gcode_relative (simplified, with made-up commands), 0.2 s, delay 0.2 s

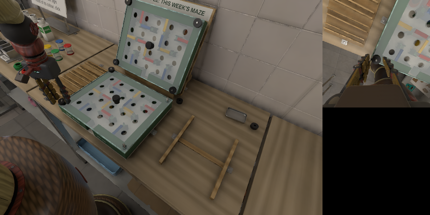R 306 303 951, 0 0 -100, 56 -83 0, 44. Base. Camera 220 -294 1453, 51 41 -76, 67 -74 5

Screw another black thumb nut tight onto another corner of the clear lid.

G91 G1 X20.5 Y-26.6 Z13.0 A0.2 B-0.3 C-1.8 S43.8
